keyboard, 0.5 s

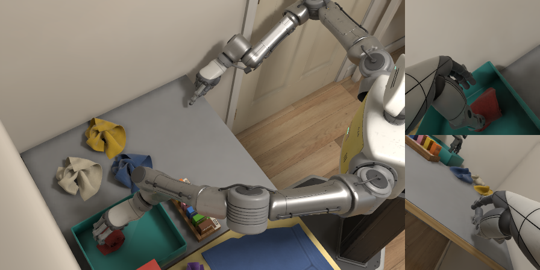R 84 1489 1092, -27 94 -21, -74 -34 -58, 0, tips 27 86 101, 32 119 131, 5 44 70, -10 41 63. L -203 1437 528, -29 94 -19, 79 35 51, 64, tips 12 -11 134, 25 -91 135, 6 -91 135, -11 -91 131. Base. Camera 1504, 5 85 52, 100 -6 0

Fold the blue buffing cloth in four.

L> r15 i1 l2 x2 thumb 0 -1 0 middle 0 1 0
